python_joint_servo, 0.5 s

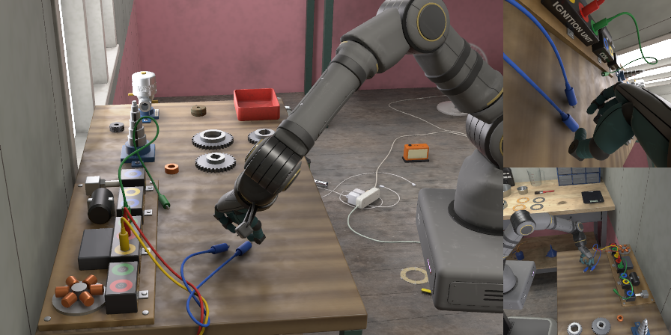R joints -13 37 27 93 119 -75 -85, 481 138 32, -21 -28 -94, 80 -60 0, 15, tips 14 20 90, 14 59 92, 5 36 62. Torso joints 505. Camera 371 1163 645, 9 -90 -43, -100 -9 0
arm.servo_j([-0.218, 0.650, 0.478, 1.622, 2.082, -1.312, -1.484])
arm.gripper.move(0.015)
arm.move_thumb(0.014, 0.020, 0.090)
arm.move_index(0.014, 0.059, 0.092)
arm.move_middle(0.005, 0.036, 0.062)
torso.move(0.505)

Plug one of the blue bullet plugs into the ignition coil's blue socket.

arm.servo_j([-0.243, 0.731, 0.454, 1.608, 2.065, -1.303, -1.397])
arm.gripper.move(0.007)
arm.move_thumb(0.015, 0.025, 0.090)
arm.move_index(0.015, 0.052, 0.092)
arm.move_middle(0.005, 0.037, 0.062)
